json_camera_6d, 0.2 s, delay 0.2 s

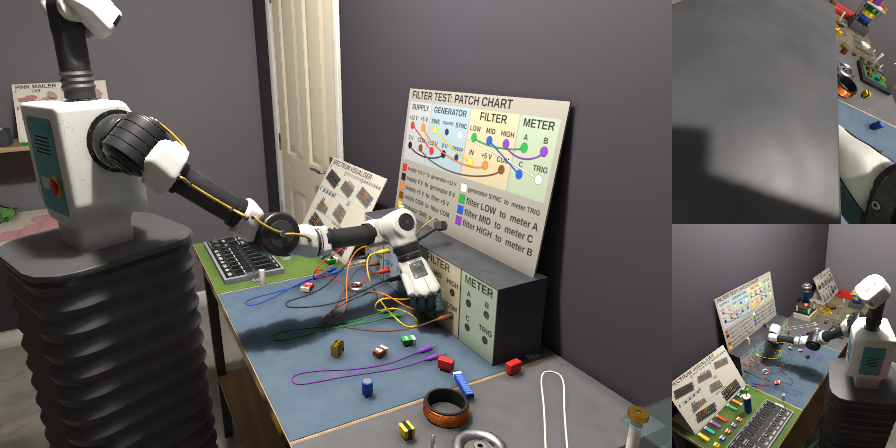R 232 210 1239, 19 84 51, 29 44 -85, 9, tips 14 30 106, 18 62 108, 6 44 64, -10 43 56, -22 42 51. Base. Camera 637, -3 -95 -32
{"arm": {"position": [0.232, 0.210, 1.239], "rotation": [0.939, -0.305, 0.159, 0.288, 0.445, -0.848], "gripper": 0.009, "thumb": [0.014, 0.030, 0.106], "index": [0.018, 0.062, 0.108], "middle": [0.006, 0.044, 0.064], "ring": [-0.010, 0.043, 0.056], "little": [-0.022, 0.042, 0.051]}, "base": [0.000, 0.000, 0.000]}

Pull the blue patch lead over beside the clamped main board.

{"arm": {"position": [0.217, 0.186, 1.230], "rotation": [0.918, -0.325, 0.230, 0.363, 0.448, -0.817], "gripper": 0.012, "thumb": [0.017, 0.028, 0.107], "index": [0.017, 0.066, 0.108], "middle": [0.007, 0.044, 0.074], "ring": [-0.010, 0.040, 0.064], "little": [-0.021, 0.039, 0.058]}, "base": [0.000, 0.000, 0.000]}
